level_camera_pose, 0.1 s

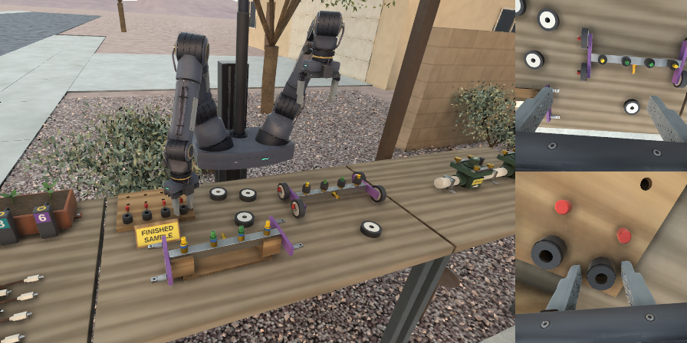R -221 609 835, 0 100 0, 63 0 78, 46. L 208 234 964, 0 100 0, 94 0 35, 110. Base. Camera 641, 3 47 88, 100 -6 0
R445652459500600500563500578046 L552558491500600500594500535110 B500500500

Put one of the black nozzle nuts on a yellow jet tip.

R445652459500600500563500578006
